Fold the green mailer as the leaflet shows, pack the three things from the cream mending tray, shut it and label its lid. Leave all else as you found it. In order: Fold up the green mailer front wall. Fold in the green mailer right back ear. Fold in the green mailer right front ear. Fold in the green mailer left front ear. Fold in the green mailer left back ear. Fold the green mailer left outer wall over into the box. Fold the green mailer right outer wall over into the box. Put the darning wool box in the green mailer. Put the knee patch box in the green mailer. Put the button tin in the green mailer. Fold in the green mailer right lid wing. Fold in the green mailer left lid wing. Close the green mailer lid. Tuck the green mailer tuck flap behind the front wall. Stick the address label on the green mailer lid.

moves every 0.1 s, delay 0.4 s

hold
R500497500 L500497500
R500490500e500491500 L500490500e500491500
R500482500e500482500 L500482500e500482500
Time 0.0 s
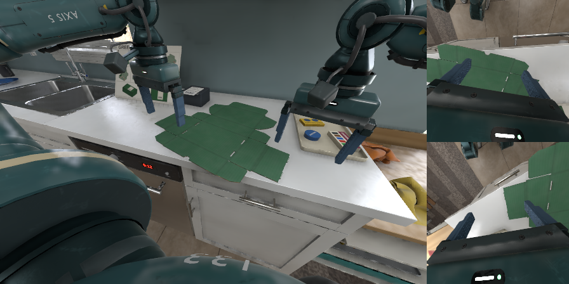C538 R550550312499600500419499558110e596506254 L467545337500600499418501557110e399504308 E535538

R500476500e500477500 L500476500e500477500
R500476500e500477500 L500476500e500477499
R500479500e500478500 L500479500e500478500
R500486500e501483500 L500486500e499484501
hold
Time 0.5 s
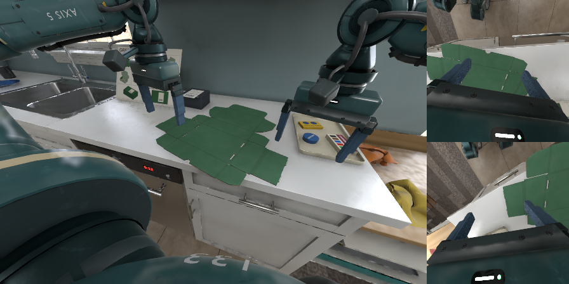C538 R550549312499600500419499558110e596506254 L467544337500600499418501557110e399503307 E535538

hold
hold
hold
hold
hold
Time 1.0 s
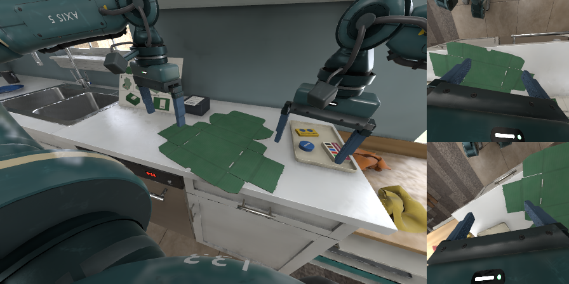C538 R550550312499600500419499558110e596506254 L467545337500600499418501557110e399504308 E535538

B500504502
B501509506
B502514510
B502519514
B502524517
B502529520
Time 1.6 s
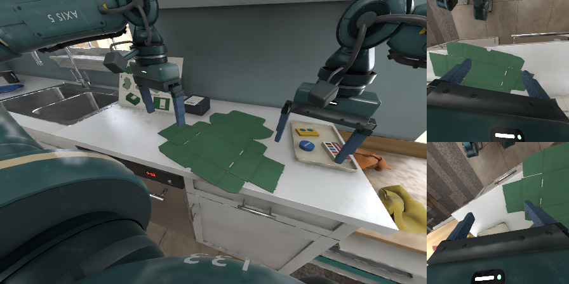C538 R549550312499600501419499558110e596506254 L467544337500600499418500557110e399504308 E535538

B503532522
B503534524
B503536525
B503537526
B503536525
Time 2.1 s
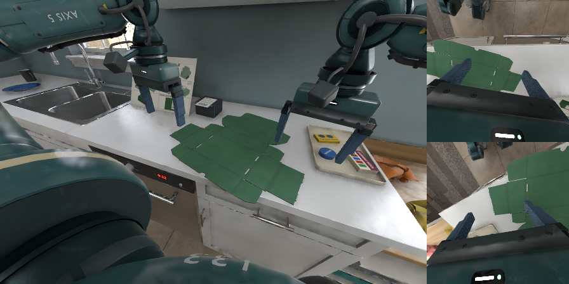C538 R549550312499600501419499558110e596506254 L467544337500600499418500557110e399504308 E535538

B503536525
B503534524
B503532523
B503528520
B502525517
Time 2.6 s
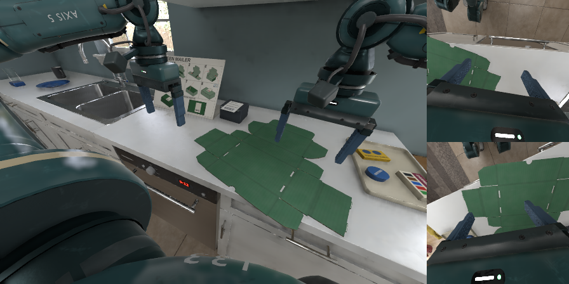C538 R550550312499600500419499558110e594506256 L467545337500600499418501557110e397504308 E536538

B502521514
B501516511
B501510507
B500504503
hold
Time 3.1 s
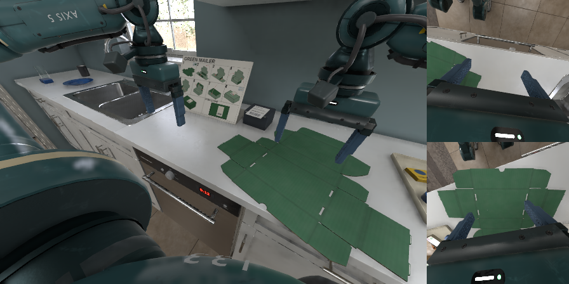C538 R550550312499600500419499558110e595506255 L467545337500600499418501557110e398504308 E535538

hold
hold
hold
E495500
E473501
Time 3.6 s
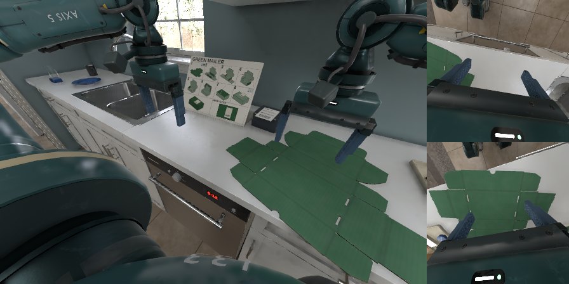C538 R549550312499600500419499558110e596506254 L467545337500600499418501557110e399504308 E535538

E441503
E409504
E390505
E389505
E408504
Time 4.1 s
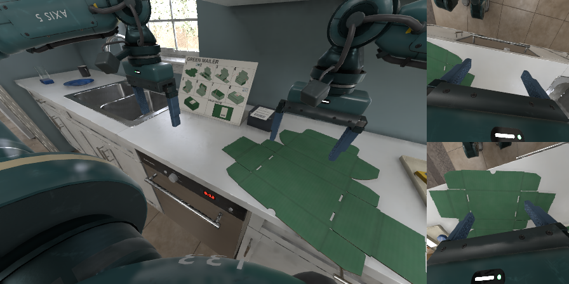C538 R541550316499600500413499550110e593506263 L457545333500600499413501549110e392504298 E530538

E442503
hold
hold
hold
hold
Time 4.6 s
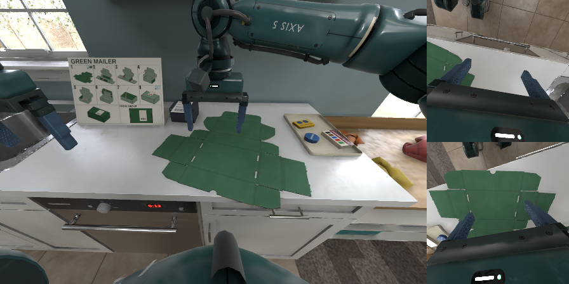C539 R495549326499600500400499503110e566506304 L413544301501600500400501502110e373503239 E502540

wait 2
R503508505498512502470
R506517510496524505500
R508521513495529507500
R509521513495530507500
R508521513494531507500
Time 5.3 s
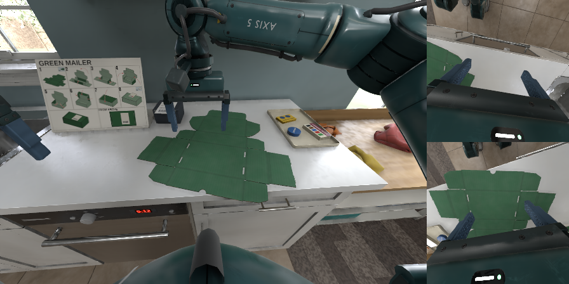C540 R490549326499600500400499499110e563507308 L409544296501600500400501496110e372503231 E498540

R508521513494530506500
R508522513495530506500e518510499
R508521513495530507500
R508520513495530507500
R508521514495530506500
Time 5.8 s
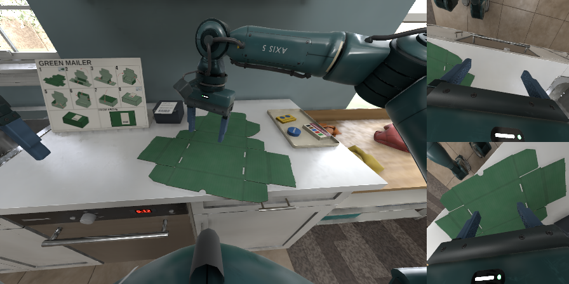C540 R493559332486599494412491547080e571513309 L409544296501600500400501496110e372503231 E498540

R508521513495530506500
R508520513495530507500
R509521513495530506500
R508521513495530506500e513506496
R507520512495529506500
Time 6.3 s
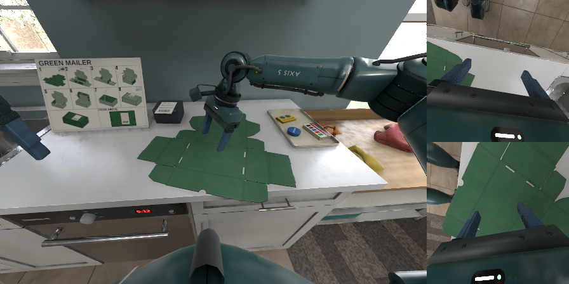C540 R498570340472596496453490587080e580519309 L409544296501600500400501496110e372503231 E498540

R507517511496526506500
R505511507497517504500
hold
hold
hold
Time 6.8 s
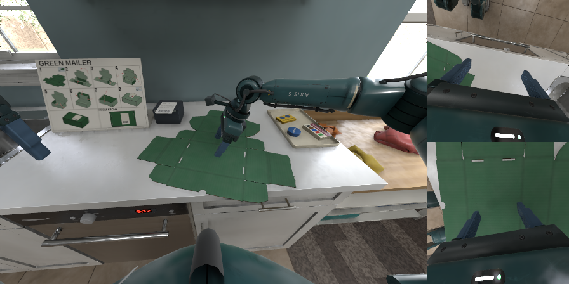C540 R502583347460591507512498599080e589525306 L409544296501600500400501496110e372503231 E498540

hold
L500500500500499500500
L499501500500497499500
L497503500501495497500
L495504501501493496500
L495506501501490495500e494513493
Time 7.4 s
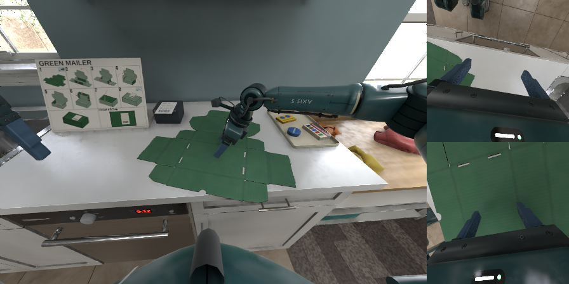C540 R503584348458591509522500598080e590525306 L409544296501600500400501496110e372503231 E498540

L495508501501487493500e494516494
L496509502501485491500e492522495
L497511504501484490500e492525497
L499514506500483490500
L502515507499483489500
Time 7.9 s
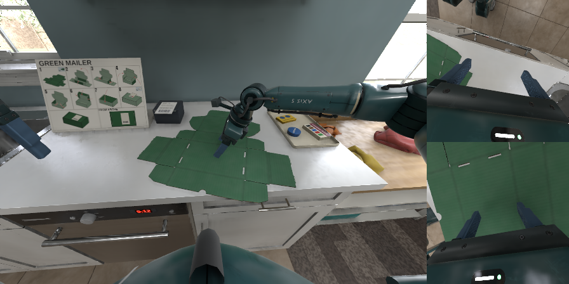C540 R503584348458591509522500598080e590525306 L407546296507600502402508483110e369510229 E498540

L506516509498483487500e493533507
L511517512496483487500e493536512
L516517514495484487500e495534517
L521517516494485487500e498533521
R500500500e499500500 L527515518492486488500e500532528
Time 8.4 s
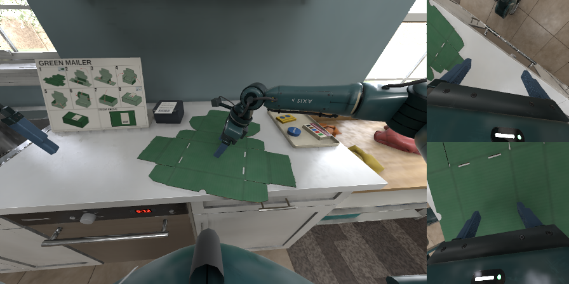C540 R503584348458591509522500598080e590525306 L406553299526596506415526454110e365525229 E498540

Re499498500 L533513519491488490500e504527534
L540509520491490492500e506521539
L543508519490491494500e509516541
L544505517490492497500e512510543
L546503515490493499500e514503543
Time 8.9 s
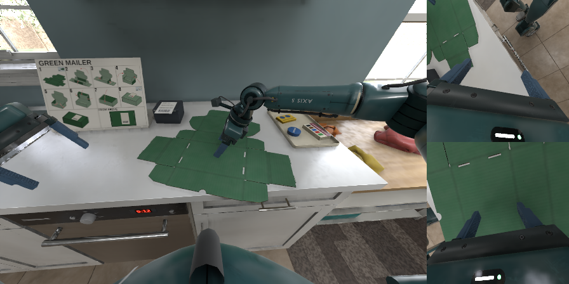C540 R503584348459591509522500598080e590525306 L416561306544590506437536431110e364539238 E498540

L546502512491494502500e516496542
L545501509492494505500e520489543
L543500508493493508500e521484541
L539500506495493510500e522478537
Re501500500 L534500504496493511500e523475532
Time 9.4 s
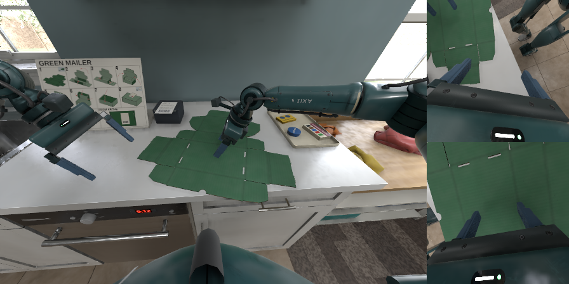C540 R503584348459591509522500598080e590525306 L441565316551586496452524415110e372546266 E498540

L529501502498493512500e523472527
L524502502500492513500e522471522
L519502503501492513500e522470518
L514502503502492512500e521471514
L511501503503492512500e521473512
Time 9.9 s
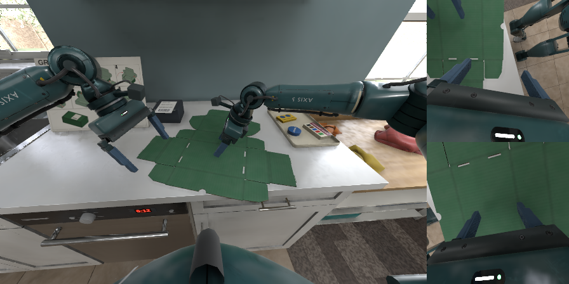C540 R503584348459591509522500598080e590525306 L461565319537592492460508409110e381537282 E498540

L507501503503492511500e518475508
L504501504503493509500e516478505
L503501503504494507500e513482503
L502500502503495506500
L501500502502497504500e507490501
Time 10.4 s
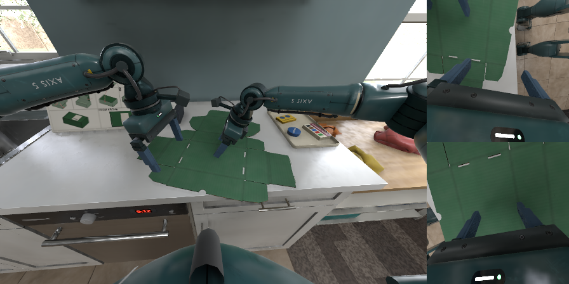C540 R503584348459591509522500598080e590525306 L470566321513599498474502403110e395519293 E498540

L500500502501498502500
L500500500501499501500
hold
hold
hold
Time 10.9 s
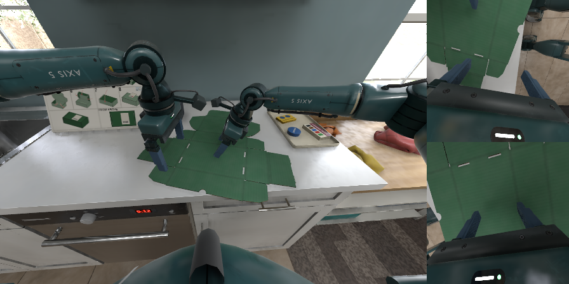C540 R503584348459591509522500598080e590525306 L471567322501600504483504402110e400513294 E498540

R500505500 L500514501
R500509500 L500528501
R500510500 L500535501
R500507500 L499534502
R500505500 L500531501
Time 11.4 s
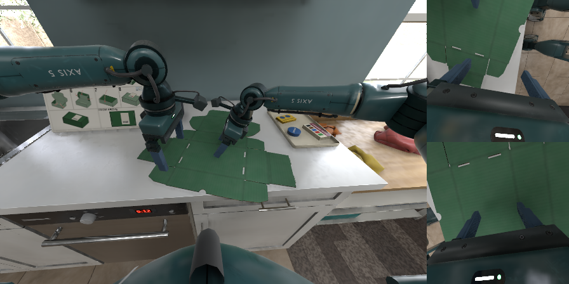C540 R503584348459591509522500598080e590525306 L471566322501600505484505401110e400512294 E498540

R500505500 L500526501
R500505500 L500519500e501505502
R500505500 L500513500
R500505500 L500510500
R500505500 L500510501
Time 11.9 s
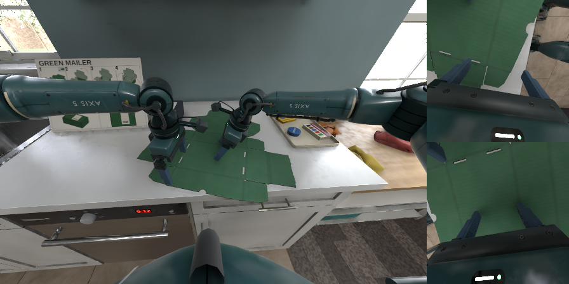C540 R503588348458591509522500598080e590527306 L471583323501600504484504401110e400520296 E498540

R500506500 L500509501
R500508500 L500509501
L500506501
R500508500500500499500
hold
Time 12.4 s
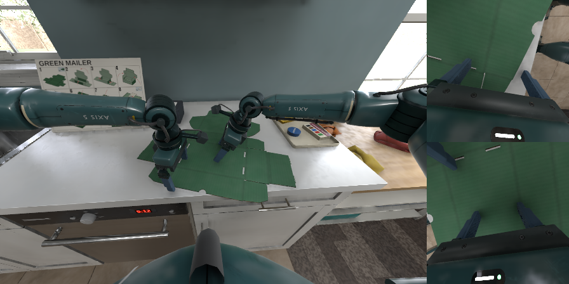C540 R503590349458590509522500598080e590528307 L471591323501600504483505401110e400523298 E498540

hold
R500510500 L501502504
R500512500 L501501507
R500514500 L502500510
R500515500 L502500510501500499500
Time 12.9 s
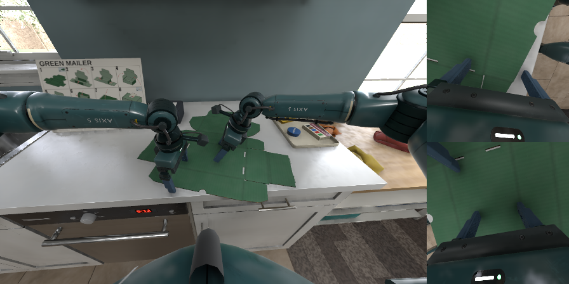C539 R503590349458590509522500598080e590528307 L471593323501600504483504401110e401524298 E498540

L501500507499500492500
L500499505498500485500
L500499505498500481500
R500516499 L500499504499502482500
L503498504502507487500
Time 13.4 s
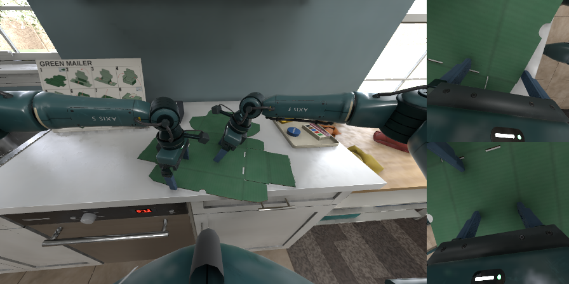C539 R503590349457590509522500598080e590529307 L472593326505600503483503401110e400526298 E498540

L505496503506512492500
L504494503510510493500
L501491503512505492500
L500489504512502490500
L499487505511501489500
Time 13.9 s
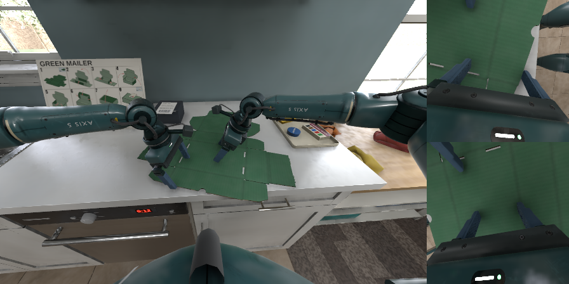C539 R503590349457590509522500598080e590529307 L473591326530595500475508404110e390532292 E498540

L499485507510499491500
L499484509507496495500
L501486513500496498500
L504489517493496501500e511489512
L506489522486497503500
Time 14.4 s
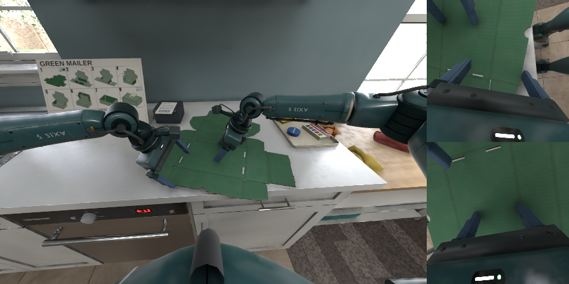C539 R503590349457590509522500598080e590529307 L474586326544588514474528408110e383534285 E498540

L508488526483498503500
L509489526487499501500
L508493523494499500496
L505496517
L502497512501499499483
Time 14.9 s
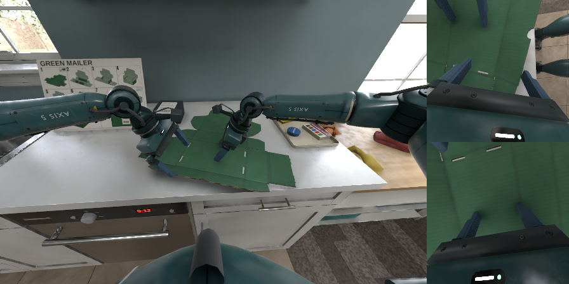C539 R503590350458590510523500597079e590529307 L474579332541591500477510403110e389529291 E498540

L501498509
L501500509501499500482
L501501508
L501502508501499500482
L501504509
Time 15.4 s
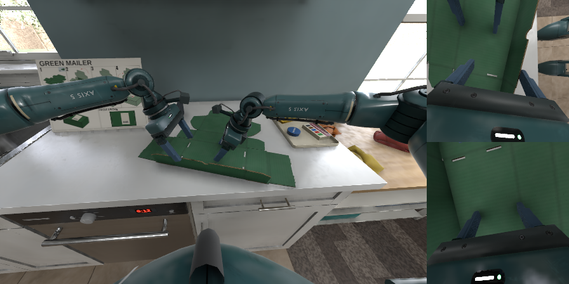C539 R503590349457590510523500597079e590529307 L476576338541591494478504403093e395529295 E498540

L501505509501500500469
L501507508
L501508506500500500476
L501507495
L502505484501500499500
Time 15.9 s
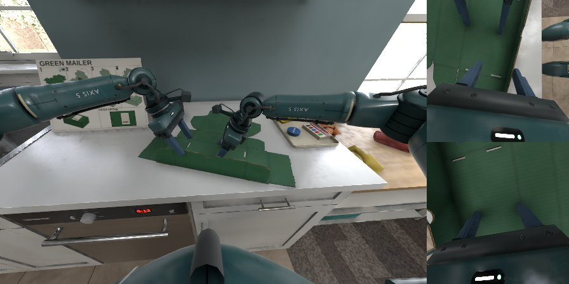C539 R503590349457590510523500597079e590529307 L477577341541591495478504402062e396529296 E498540

L503506481504500498500
L505508483507500497500
L506509485508500496500
L506510486509500495491
L506510486511500495500
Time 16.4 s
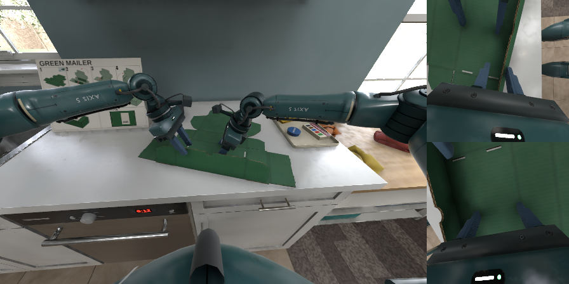C539 R503590349457590510523500597079e590529307 L478579336542591497478507403034e394530295 E498540

L506509486511501495486
L505507489508501495500e490501490
L503505492505500497478e493500493
L501503497
L500502500500500499500
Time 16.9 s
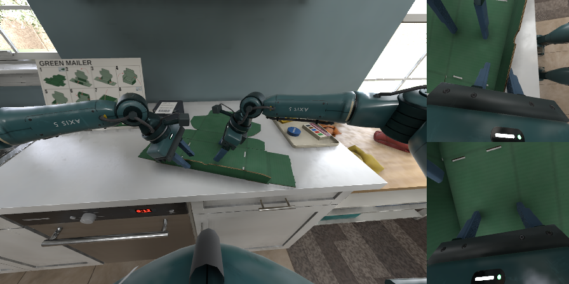C539 R503590349457590510523500597079e590529307 L481584328549586513479526406034e386533288 E498540

hold
hold
hold
L500501502500500500488
hold
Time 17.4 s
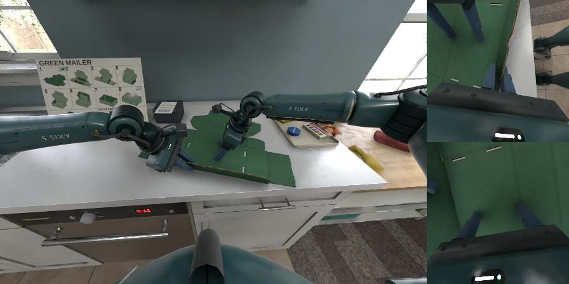C539 R503590349457590510523500597079e590529307 L482585325552584517480531407012e384533286 E498540

hold
hold
hold
hold
R500502498500499498460e499495500 L499501499
R501490501500498498460e498491500
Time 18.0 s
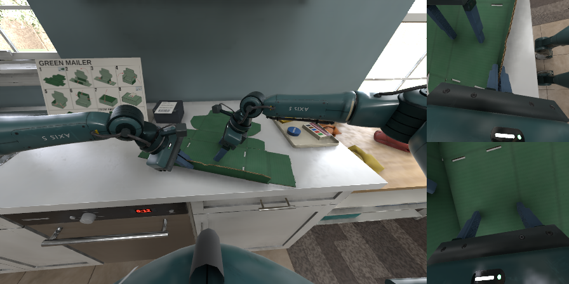C539 R503590349457590510523500597079e590528307 L482585326552584518479533408003e385533286 E498540

R506481512502495498460e498492500 L499501499498499500500
R513479525503492497500e496495501 L500501498499498500500
R519489533503490496500e492500504 L505501492500492500500
R521499537503490495460 L510501485501486500500
R522503538504490495460 L512501483502485500500
R520503536504490496460 L511502485502487500500
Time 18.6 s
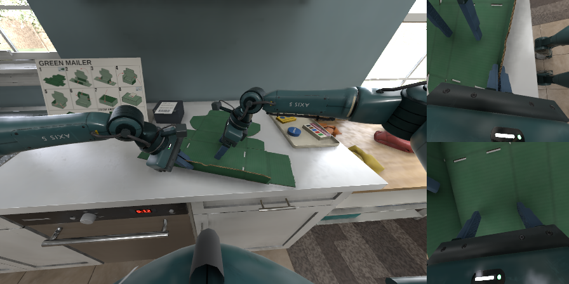C540 R505585352460591509518498598080e589526307 L482585325552584517480532407002e385533286 E498540

R512507522502493497460 L507502491501492499500
R503512507501497499460
R499514500
R500515500 L499502500498497500500
R500514501
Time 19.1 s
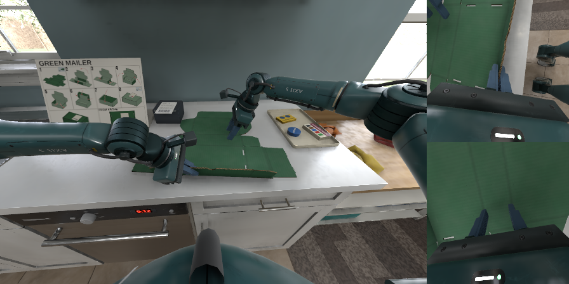C540 R515585371465593507499492600036e582529310 L487585318547583531499535406002e387531289 E498540

R499513500 L498499501
R499511500 L498488503493497500500
L498474507487497500500
L498467511484497500500
L498464515484497500500
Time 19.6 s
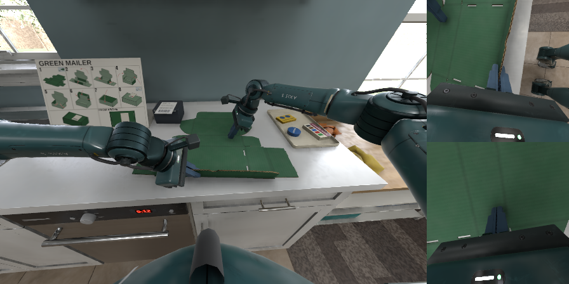C540 R515590372465593507498491600000e582532310 L487585318547583531500535406002e388531289 E498540

L498464520484497499500
L497466524485497499500
L497468528485497499500
L497471531485497499500
L497474534486496499500
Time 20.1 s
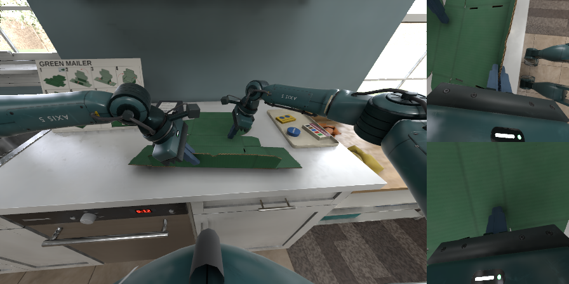C539 R515590372465593508498491600000e582532311 L487573322546588513499515401002e390526291 E498540

L496477536486496499500
L496482536487496499500
L495488531490496499500
L495497512499496498500e501496500
L496505491507496498500
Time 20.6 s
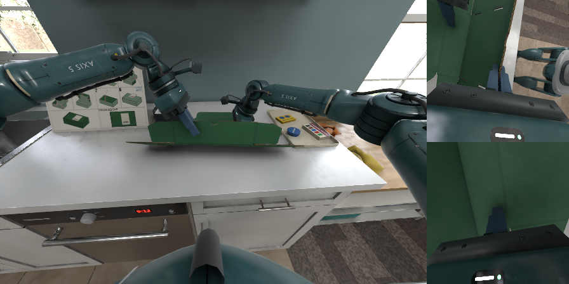C539 R515590372465593508498491600000e582532311 L487556337546587484499482402002e406522301 E498540

L496511480512496498500
L496515477512496499500
L497517477512496499500
R501508501 L497519477513497499500
R506495501 L498521480512497499500
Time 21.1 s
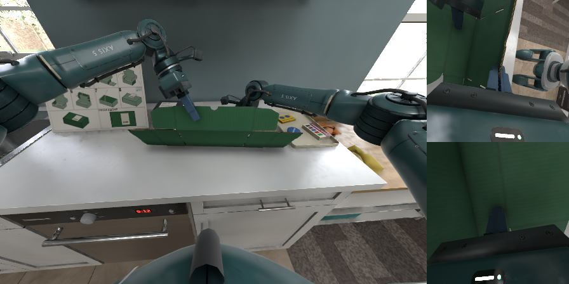C539 R515591372465593508498491600000e582533311 L488554340546587480499478402002e406521301 E498540

R515481502499501502500 L498523481511497499500
R526470504498501508500 L498526483512497500500
R535469505498501514500 L499530484514497501500
R541475507497502518500 L499530487514497501500
R543480508496502521500 L498528490513498501500e493503494
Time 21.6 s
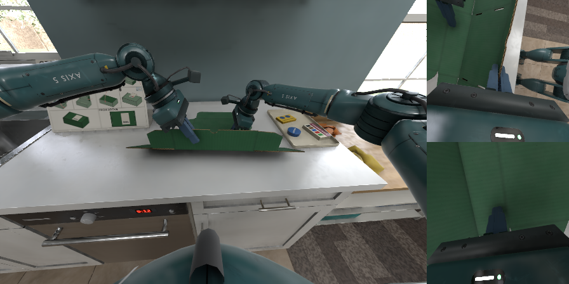C540 R516590372465594507498491600000e583532310 L487563328547588500500500400003e395523294 E498540

R541487511496501523500 L498523492512498501500
R537495513497502524500 L498519494512497501500
R526507514498502521500 L498517496512497501500
R514517514500502517500 L498515497512497501500
R501524515501502514500 L498512497511497501500
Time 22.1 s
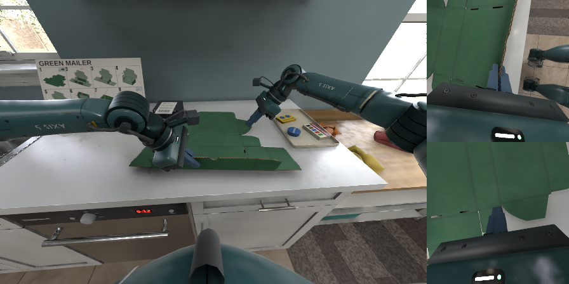C540 R537574375439579504502497600000e598536303 L487579319547585524500528404002e388527289 E498540

R493527515500502512500 L498510498509497501500
R482524512500501507500 L498509499505497501500
R474519509500500503500
R471512506
R472507504
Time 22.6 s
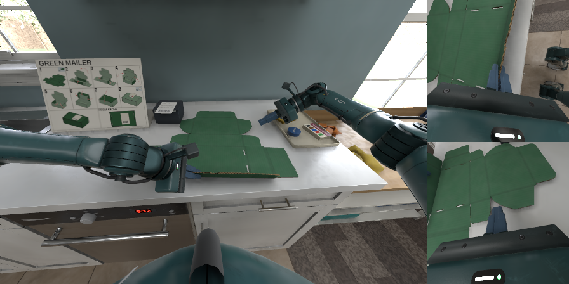C540 R547581383416554505506500600000e591548306 L488585317548576544500550413002e387533289 E498540

R472503503
R474502502
R484502501
hold
hold
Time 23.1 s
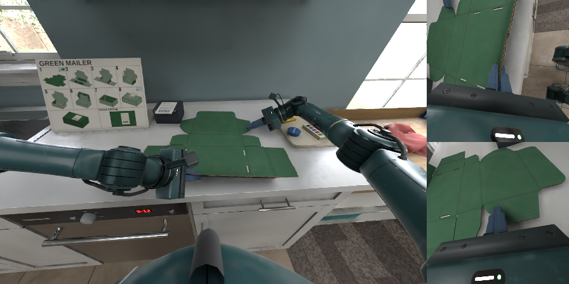C540 R533588387413550505506500600000e582552309 L488586317548574547500554416003e387533289 E498540

hold
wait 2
R501502501
hold
R500502501
hold
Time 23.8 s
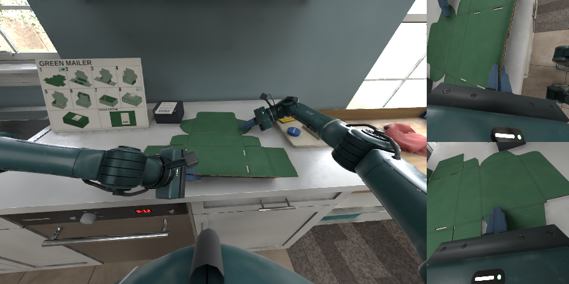C539 R527588387414550505507500600000e581552310 L488586317548574547500554416003e387533289 E498540

hold
R510497499500501500500
R520493498500502500500
R526490498500503500500
R525490497500502500500e520493492
R527491497e517492492
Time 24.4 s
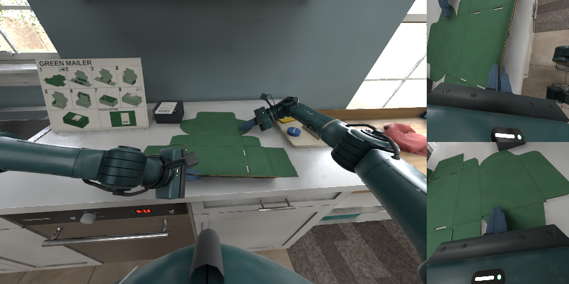C539 R528589387414550505507500600000e581553310 L488586317548574547500554416003e387533289 E498540

R528493497500501500500e514493494
R527495497
R525495498
R515498499
R505499500
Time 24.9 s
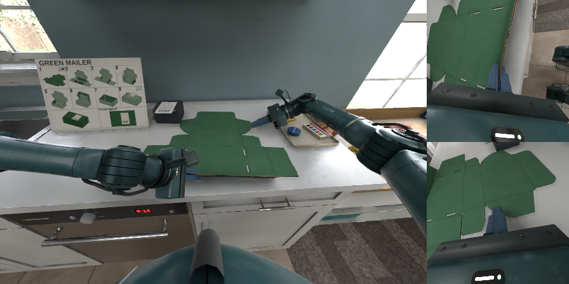C540 R543583385414550509511500599000e593549305 L488585317548574547500554416003e387533289 E498540

hold
hold
hold
hold
hold
R499501501
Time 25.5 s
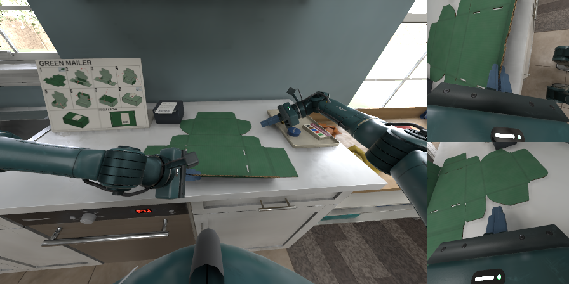C540 R550582384414550509511500599000e595548304 L488586317548574547500554416002e387533289 E498540

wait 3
R507499498499500492500 L500504502497499500500
R513497496498501486500 L502501503497500500500
R510496497499501489500 L504504503498501500500
L505507503499502500500
L504508501
hold
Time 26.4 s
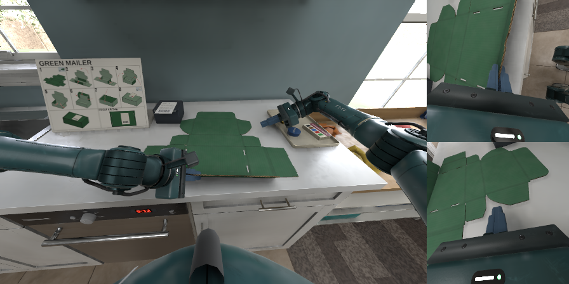C540 R552581383418556509511500599000e597545303 L488586317548575546499553415002e387533289 E498540

hold
hold
R489497496499499494500 L502503501496502500500
R476493492498497487500 L503500502493502500500
R466492489499496481500 L503498503487501500500e504487502
